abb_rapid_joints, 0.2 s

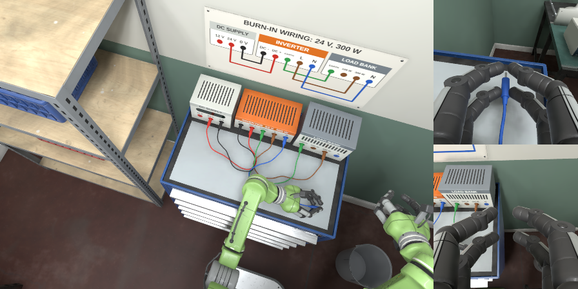R joints -2 -29 96 91 51 -139 144, 508 -190 320, 77 -1 -64, 0 -100 1, 18, tips 18 -17 147, 18 17 147, -18 17 147, -18 -17 147. L joints -4 -12 44 79 96 -107 58, 495 -54 66, 13 -90 -43, -99 -15 1, 3, tips 18 9 147, 18 -10 147, -18 -12 147, -18 12 147. Torso joints 763. Base. Camera 212 233 1141, 34 10 -93, 31 -95 1
T_ROB_R: MoveAbsJ [-2.3,-28.8,96.4,91.1,51.0,-139.1,143.9], vmax, fine, tool0;
T_ROB_R: g_MoveTo 17.5;
T_ROB_R: Set_thumb [18.4,-16.9,146.8];
T_ROB_R: Set_index [18.4,16.6,146.6];
T_ROB_R: Set_middle [-18.4,17.4,146.9];
T_ROB_R: Set_ring [-18.4,-17.3,146.7];
T_ROB_L: MoveAbsJ [-4.1,-12.5,44.2,78.8,96.2,-106.9,58.0], vmax, fine, tool0;
T_ROB_L: g_MoveTo 2.8;
T_ROB_L: Set_thumb [18.3,9.3,146.8];
T_ROB_L: Set_index [18.4,-9.5,146.8];
T_ROB_L: Set_middle [-18.4,-12.1,147.5];
T_ROB_L: Set_ring [-18.4,11.6,147.3];
Set_torso [763.5];
Set_base [0.0,0.0,0.0];

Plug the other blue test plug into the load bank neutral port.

T_ROB_R: g_MoveTo 17.1;
T_ROB_R: Set_index [18.4,16.3,146.5];
T_ROB_R: Set_middle [-18.4,17.3,147.0];
T_ROB_R: Set_ring [-18.4,-17.2,146.8];
T_ROB_L: MoveAbsJ [-7.2,-16.7,44.6,84.9,82.6,-92.0,61.0], vmax, fine, tool0;
T_ROB_L: g_MoveTo 2.6;
T_ROB_L: Set_thumb [18.3,9.2,146.9];
T_ROB_L: Set_index [18.4,-9.2,147.0];
T_ROB_L: Set_middle [-18.4,-3.8,144.6];
T_ROB_L: Set_ring [-18.4,4.0,144.6];
Set_base [0.0,-0.1,0.0];
